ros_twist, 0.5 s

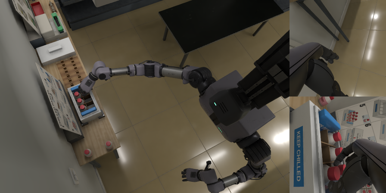R 588 -640 979, 40 -34 -85, 77 63 10, 21, tips 14 21 124, 23 72 125, 5 43 68, -12 41 60, -27 39 54. L 241 204 872, -22 25 -94, -67 66 33, 96, tips 15 12 123, 26 -105 124, 5 -106 125, -16 -106 122, -40 -102 103. Base. Camera 633 24 2369, -25 -28 -93, -84 53 7

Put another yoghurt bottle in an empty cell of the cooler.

right_twist: {linear: {x: 0.005, y: 0.052, z: 0.051}, angular: {x: 0.00, y: 0.00, z: 0.00}}
right_gripper: {position: 0.022}
right_thumb: {thumb_x: 0.000, thumb_y: 0.000, thumb_z: 0.000}
right_index: {index_x: 0.000, index_y: 0.000, index_z: 0.000}
right_middle: {middle_x: 0.000, middle_y: 0.003, middle_z: 0.007}
right_ring: {ring_x: 0.001, ring_y: 0.000, ring_z: 0.008}
right_little: {little_x: 0.001, little_y: -0.003, little_z: 0.009}
left_twist: {linear: {x: 0.000, y: 0.000, z: 0.000}, angular: {x: 0.00, y: 0.00, z: 0.00}}
left_gripper: {position: 0.096}
left_thumb: {thumb_x: 0.000, thumb_y: 0.000, thumb_z: 0.000}
left_index: {index_x: 0.000, index_y: 0.000, index_z: 0.000}
left_middle: {middle_x: 0.000, middle_y: 0.000, middle_z: 0.000}
left_ring: {ring_x: 0.000, ring_y: 0.000, ring_z: 0.000}
left_little: {little_x: 0.000, little_y: 0.000, little_z: 0.000}
cmd_vel: {linear: {x: 0.000, y: 0.000}, angular: {z: 0.000}}
